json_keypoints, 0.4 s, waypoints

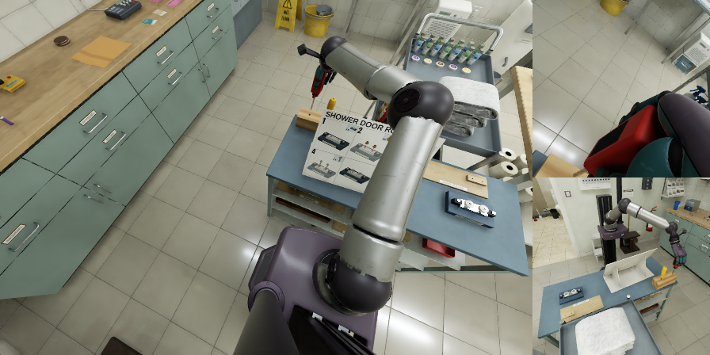R 750 254 1014, 1 6 -100, 100 2 1, 35, tips 22 22 124, 20 73 125, 4 72 125, -12 66 121, -28 69 110. Base. Camera 1 179 1579, 40 17 -90, 39 -92 0
{"arm": {"points": [749.2, 247.9, 1133.5, 722.5, 253.8, 1013.5, 777.9, 255.2, 1014.0], "thumb": [22.1, 22.1, 124.0], "index": [20.5, 73.4, 125.4], "middle": [4.0, 71.6, 125.1], "ring": [-12.3, 66.0, 121.3], "little": [-27.7, 69.4, 109.6]}, "base": [0.0, 0.0, 0.000]}

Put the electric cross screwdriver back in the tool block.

{"arm": {"points": [740.7, 248.0, 1132.4, 722.3, 252.3, 1012.2, 762.8, 255.8, 1013.0], "thumb": [21.9, 50.1, 115.0], "index": [19.7, 55.4, 120.4], "middle": [3.8, 63.4, 122.6], "ring": [-11.9, 64.6, 121.2], "little": [-27.6, 69.3, 109.5]}, "base": [-0.1, -0.1, 0.000]}
